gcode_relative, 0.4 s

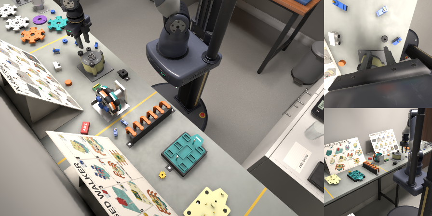R 421 -218 948, 0 0 -100, -89 -46 0, 36. Base. Camera 627 627 1669, -35 -41 -84, -81 58 6

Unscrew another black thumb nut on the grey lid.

G91 G1 X19.0 Y25.7 Z27.3 A0.1 B-0.1 C-46.8 S35.6
